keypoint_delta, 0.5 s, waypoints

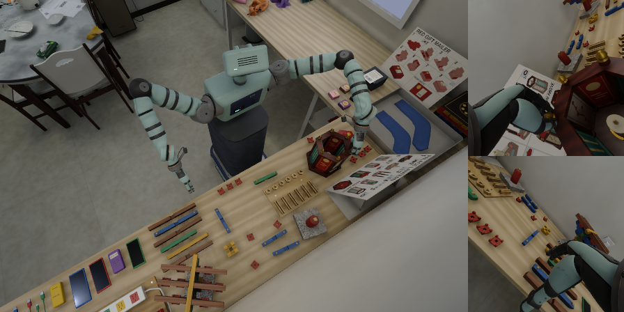R -278 1097 403, 0 100 0, 50 0 -86, 81, tips 13 -10 103, 18 89 104, 3 90 105. L 534 1054 543, 2 100 -3, 7 3 100, 8, tips 13 -29 104, 18 -50 105, 3 -49 105. Base. Camera 2052, -4 90 44, 100 4 0

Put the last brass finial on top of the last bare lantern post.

R500500500 L500501501500499508499499491t500505500i500494500m500494500 B500500500
